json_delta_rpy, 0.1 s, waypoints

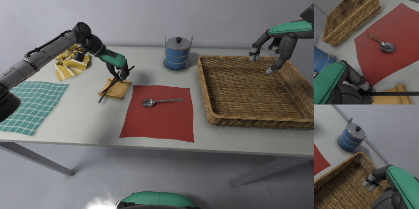R 488 -286 242, 0 0 -100, 96 26 0, 51, tips 15 14 124, 24 80 125, 6 80 126, -10 40 66, -22 39 60. L 591 195 67, 0 1 -100, -5 100 1, 0, tips 14 -42 124, 24 -48 125, 6 -50 125, -10 -43 56, -22 -42 51. Base. Head 3 46. Camera 125 4 489, 62 4 -79, 5 -100 -1

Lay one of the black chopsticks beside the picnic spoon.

{"right": {"position": {"x": -0.1, "y": 0.1, "z": 0.0}, "thumb": {"thumb_x": 0.1, "thumb_y": -0.4, "thumb_z": 0.0}, "ring": {"ring_x": 0.0, "ring_y": 0.3, "ring_z": -0.6}, "little": {"little_x": 0.1, "little_y": 0.5, "little_z": -0.1}}, "left": {"position": {"x": -6.8, "y": -20.1, "z": 1.1}, "rotation": {"roll": -0.2, "pitch": 0.0, "yaw": 15.0}, "thumb": {"thumb_x": 1.7, "thumb_y": -10.9, "thumb_z": -3.7}, "index": {"index_x": -2.4, "index_y": 6.7, "index_z": -2.6}, "middle": {"middle_x": -0.2, "middle_y": 4.3, "middle_z": -2.2}, "ring": {"ring_x": -0.5, "ring_y": 1.4, "ring_z": 0.7}, "little": {"little_x": 0.5, "little_y": 0.4, "little_z": 0.6}}, "base": {"forward": -0.6, "left": -0.2, "turn_left": 0.0}, "head": {"pan": 0.6, "tilt": -0.7}}
